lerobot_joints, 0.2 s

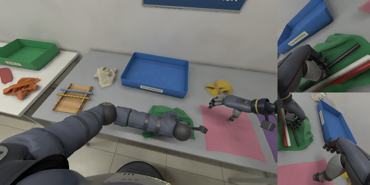R joints 5 71 -12 107 96 -56 -41, 457 -343 133, 5 6 -100, 60 80 8, 80, tips 15 0 124, 21 94 125, 4 94 125, -12 95 121, -28 95 107. L joints 48 -3 -93 91 10 -98 99, 412 -124 16, 3 1 -100, -99 -12 -4, 6, tips 16 -33 125, 23 -55 126, 3 -54 125, -13 -51 122, -28 -49 109. Torso joints 788. Base. Head 10 52. Camera 124 13 642, 61 11 -79, 17 -98 0
{"right_j1.pos": 5.0, "right_j2.pos": 70.9, "right_j3.pos": -11.9, "right_j4.pos": 107.0, "right_j5.pos": 95.8, "right_j6.pos": -55.6, "right_j7.pos": -41.3, "right_grip.pos": 83, "right_thumb_x.pos": 15.3, "right_thumb_y.pos": -0.3, "right_thumb_z.pos": 124.5, "right_index_x.pos": 20.9, "right_index_y.pos": 94.3, "right_index_z.pos": 125.3, "right_middle_x.pos": 4.1, "right_middle_y.pos": 94.3, "right_middle_z.pos": 125.3, "right_ring_x.pos": -12.0, "right_ring_y.pos": 95.2, "right_ring_z.pos": 121.4, "right_little_x.pos": -28.0, "right_little_y.pos": 95.4, "right_little_z.pos": 106.8, "left_j1.pos": 48.4, "left_j2.pos": -3.3, "left_j3.pos": -93.3, "left_j4.pos": 91.0, "left_j5.pos": 10.1, "left_j6.pos": -98.4, "left_j7.pos": 99.3, "left_grip.pos": 7, "left_thumb_x.pos": 15.8, "left_thumb_y.pos": -32.8, "left_thumb_z.pos": 125.1, "left_index_x.pos": 22.8, "left_index_y.pos": -54.8, "left_index_z.pos": 126.1, "left_middle_x.pos": 3.1, "left_middle_y.pos": -53.8, "left_middle_z.pos": 125.4, "left_ring_x.pos": -12.7, "left_ring_y.pos": -51.0, "left_ring_z.pos": 121.6, "left_little_x.pos": -27.9, "left_little_y.pos": -49.4, "left_little_z.pos": 109.3, "t1.pos": 787.7, "forward.pos": 0.0, "left.pos": 0.0, "turn_left.pos": 0.0, "pan.pos": 10.0, "tilt.pos": 52.1}

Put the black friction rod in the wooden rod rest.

{"right_j1.pos": 5.1, "right_j2.pos": 70.9, "right_j3.pos": -11.9, "right_j4.pos": 107.0, "right_j5.pos": 95.8, "right_j6.pos": -55.6, "right_j7.pos": -41.3, "right_grip.pos": 83, "right_thumb_x.pos": 15.4, "right_thumb_y.pos": -0.6, "right_thumb_z.pos": 124.4, "right_index_x.pos": 20.8, "right_index_y.pos": 94.4, "right_index_z.pos": 125.0, "right_middle_x.pos": 4.1, "right_middle_y.pos": 94.1, "right_middle_z.pos": 125.2, "right_ring_x.pos": -12.1, "right_ring_y.pos": 95.0, "right_ring_z.pos": 121.4, "right_little_x.pos": -28.0, "right_little_y.pos": 95.3, "right_little_z.pos": 106.8, "left_j1.pos": 49.1, "left_j2.pos": -3.1, "left_j3.pos": -92.2, "left_j4.pos": 92.7, "left_j5.pos": 10.8, "left_j6.pos": -100.0, "left_j7.pos": 98.5, "left_grip.pos": 0, "left_thumb_x.pos": 17.8, "left_thumb_y.pos": -59.3, "left_thumb_z.pos": 115.1, "left_index_x.pos": 20.3, "left_index_y.pos": -40.1, "left_index_z.pos": 119.9, "left_middle_x.pos": 4.0, "left_middle_y.pos": -46.3, "left_middle_z.pos": 121.7, "left_ring_x.pos": -12.3, "left_ring_y.pos": -48.4, "left_ring_z.pos": 121.0, "left_little_x.pos": -28.0, "left_little_y.pos": -49.9, "left_little_z.pos": 108.7, "t1.pos": 787.5, "forward.pos": 0.1, "left.pos": 0.0, "turn_left.pos": 0.0, "pan.pos": 10.1, "tilt.pos": 52.1}
